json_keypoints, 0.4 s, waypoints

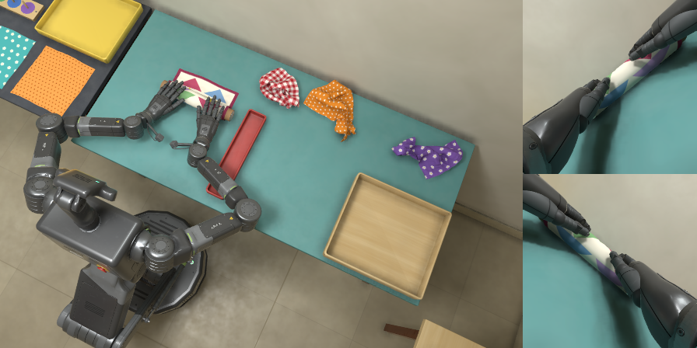R 616 -74 -10, 50 12 -86, 84 19 51, 30, tips 55 104 74, 27 143 97, 4 154 102, -17 145 98, -40 123 85. L 616 90 -12, 51 -10 -85, -84 18 -52, 29, tips 55 -104 74, 27 -143 97, 4 -153 102, -18 -145 98, -40 -123 85. Base. Camera 71 -559 1626, 25 11 -96, 43 -90 1
{"right": {"points": [556.1, -88.1, 92.7, 595.4, -78.9, -23.0, 636.9, -69.6, 2.5], "thumb": [55.1, 103.9, 74.0], "index": [26.9, 143.1, 97.1], "middle": [4.3, 153.8, 101.7], "ring": [-17.5, 144.6, 97.6], "little": [-40.2, 122.9, 84.8]}, "left": {"points": [555.1, 102.0, 90.8, 595.9, 94.5, -24.5, 637.1, 85.8, 1.2], "thumb": [55.0, -103.8, 74.3], "index": [26.5, -143.2, 96.6], "middle": [4.1, -153.2, 101.9], "ring": [-17.8, -144.7, 97.7], "little": [-39.7, -122.9, 84.9]}, "base": [0.0, 0.0, 0.000]}

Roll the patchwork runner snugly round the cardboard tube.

{"right": {"points": [561.1, -87.9, 90.2, 601.2, -79.2, -25.2, 642.3, -69.9, 0.3], "thumb": [55.1, 103.8, 74.1], "index": [27.0, 143.3, 97.0], "middle": [4.4, 153.2, 102.1], "ring": [-18.0, 144.6, 97.8], "little": [-40.2, 122.3, 85.5]}, "left": {"points": [561.7, 101.5, 89.6, 600.3, 93.0, -26.4, 642.2, 84.5, -1.3], "thumb": [55.9, -103.8, 74.4], "index": [26.6, -143.9, 95.9], "middle": [4.0, -153.3, 101.8], "ring": [-17.6, -143.7, 98.3], "little": [-38.8, -119.1, 89.5]}, "base": [0.1, 0.1, 0.000]}
